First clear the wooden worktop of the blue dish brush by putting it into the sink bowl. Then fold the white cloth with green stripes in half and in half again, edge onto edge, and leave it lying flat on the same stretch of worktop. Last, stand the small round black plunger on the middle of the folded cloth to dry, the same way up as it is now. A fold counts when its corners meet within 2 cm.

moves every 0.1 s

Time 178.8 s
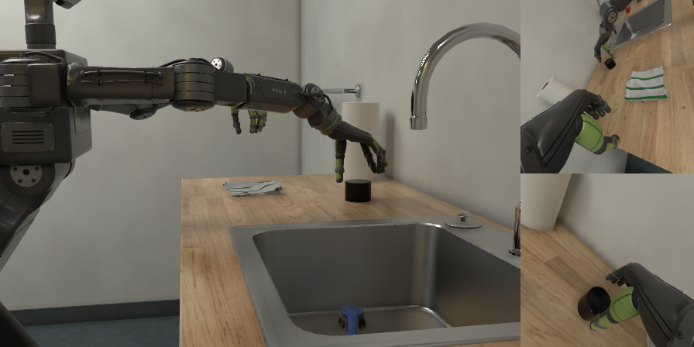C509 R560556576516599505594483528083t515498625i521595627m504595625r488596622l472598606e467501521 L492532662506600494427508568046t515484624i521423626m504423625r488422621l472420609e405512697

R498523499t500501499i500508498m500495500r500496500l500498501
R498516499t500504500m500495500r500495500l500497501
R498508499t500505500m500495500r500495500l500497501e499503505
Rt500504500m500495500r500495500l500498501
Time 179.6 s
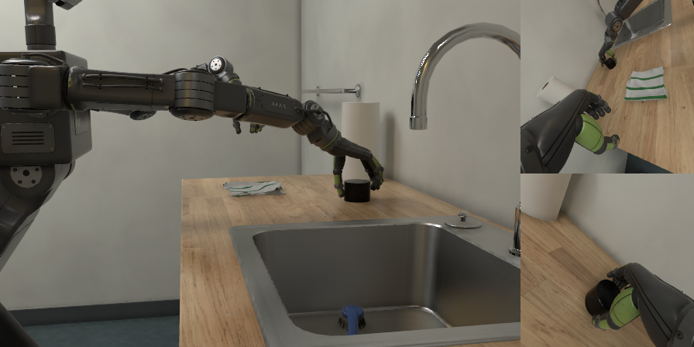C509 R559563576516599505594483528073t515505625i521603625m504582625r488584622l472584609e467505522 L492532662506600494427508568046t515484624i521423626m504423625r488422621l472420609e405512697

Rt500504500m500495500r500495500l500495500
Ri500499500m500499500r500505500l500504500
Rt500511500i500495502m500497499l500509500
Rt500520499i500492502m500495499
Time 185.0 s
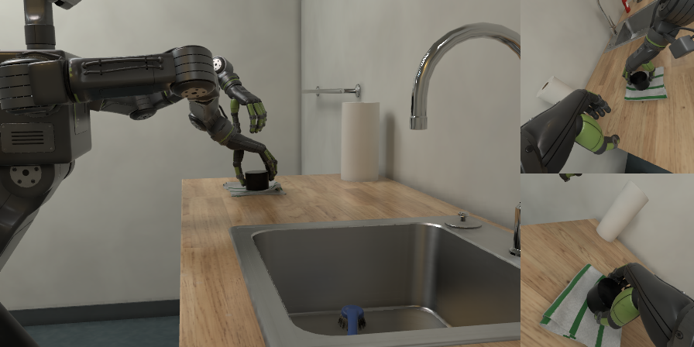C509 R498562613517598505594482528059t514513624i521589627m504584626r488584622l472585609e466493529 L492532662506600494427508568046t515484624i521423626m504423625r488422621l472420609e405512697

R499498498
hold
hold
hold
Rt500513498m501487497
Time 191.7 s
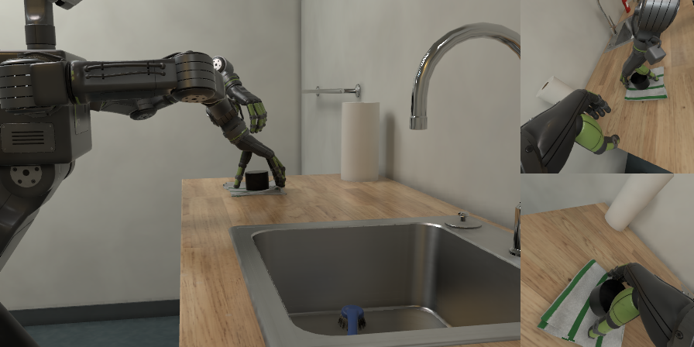C509 R500566613498600499596502528096t515488623i521605624m504606625r488606622l473602604e466496531 L492532662506600494427508568046t515484624i521423626m504423625r488422621l472420609e405512697

R499468498
R499459498
R497457494
R494459488
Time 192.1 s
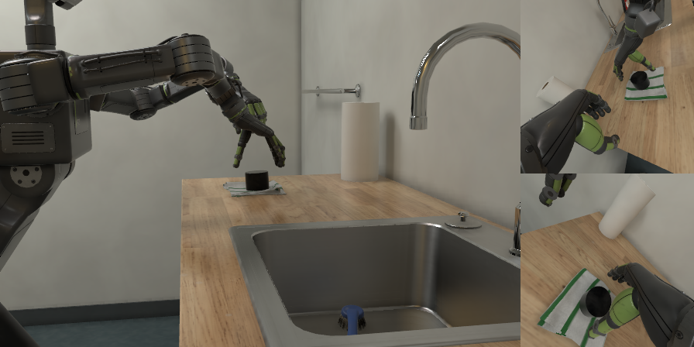C509 R499550612498600499596502528096t515488623i521605624m504606625r488606622l473602604e465487529 L492532662506600494427508568046t515484624i521423626m504423625r488422621l472420609e405512697

R489467478e498478478
R484475469
R482480463
R481482462
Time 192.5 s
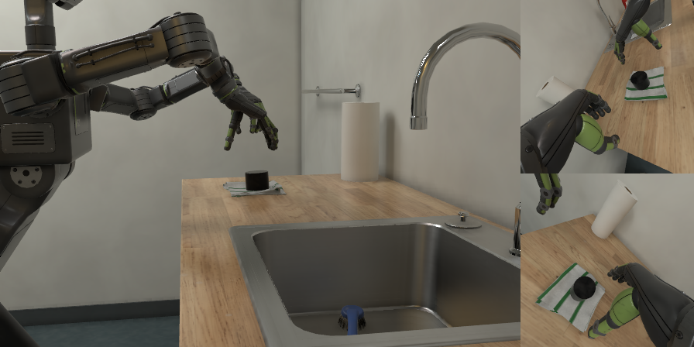C509 R494538601498600499596502528096t515488623i521605624m504606625r488606622l473602604e464478516 L492532662506600494427508568046t515484624i521423626m504423625r488422621l472420609e405512697

R481484463
R482484464
R483485466e491488468
R485486469
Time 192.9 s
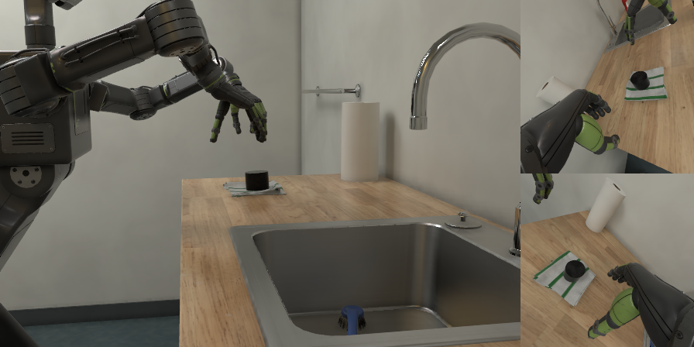C509 R486532586498600500596502528096t515488623i521605624m504606625r488606622l473602604e461474501 L492532662506600494427508568046t515484624i521423626m504423625r488422621l472420609e405512697

R488489476
R491492483
R495495491
hold
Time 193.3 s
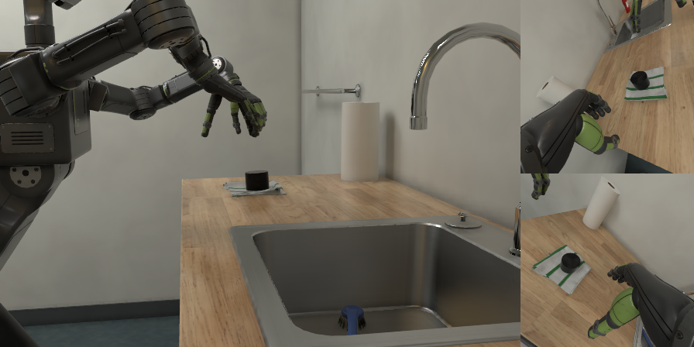C509 R483528578498600500596502528096t515488623i521605624m504606625r488606622l473602604e459472494 L492532662506600494427508568046t515484624i521423626m504423625r488422621l472420609e405512697

hold
hold
hold
hold
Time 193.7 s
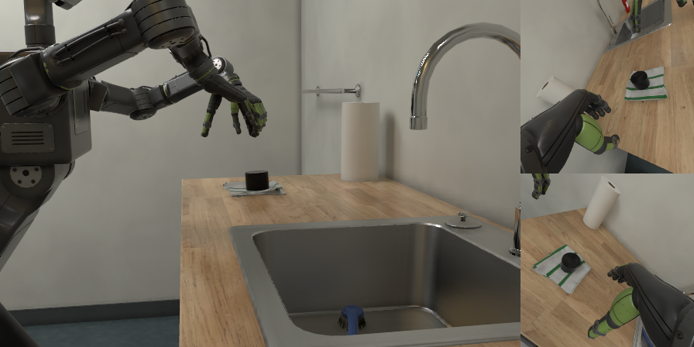C509 R483528578498600499596502528096t515488623i521605624m504606625r488606622l473602604e459472494 L492532662506600494427508568046t515484624i521423626m504423625r488422621l472420609e405512697

hold
hold
hold
hold
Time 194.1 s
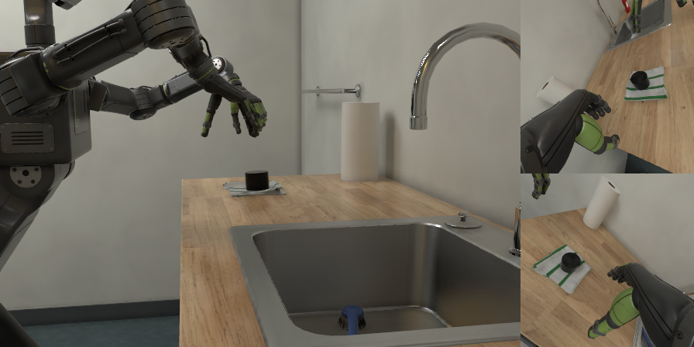C509 R483528578498600499596502528096t515488623i521605624m504606625r488606622l473602604e459472494 L492532662506600494427508568046t515484624i521423626m504423625r488422621l472420609e405512697

hold
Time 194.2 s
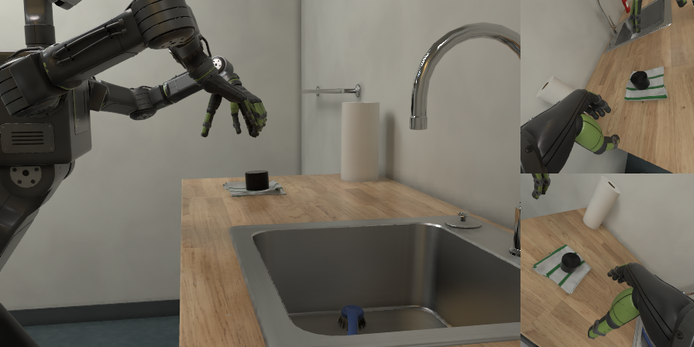C509 R483528578498600499596502528096t515488623i521605624m504606625r488606622l473602604e459472494 L492532662506600494427508568046t515484624i521423626m504423625r488422621l472420609e405512697

hold
hold
hold
hold
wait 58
done
